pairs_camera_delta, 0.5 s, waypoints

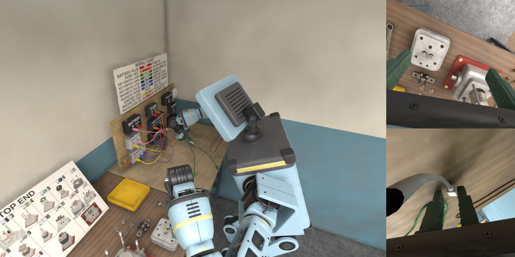R -15 102 1469, 62 68 39, 46 -71 53, 20. L -48 326 696, -4 86 52, -19 50 -84, 110. Base. Camera 870, 4 -85 -52

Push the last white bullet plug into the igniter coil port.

R: position x=+0 y=+1 z=+1 rotation rx=-0.1 ry=+0.0 rz=+0.0 grip=-20 | L: position x=+0 y=+0 z=+0 | base forward=+0 left=+0 turn_left=+0.0
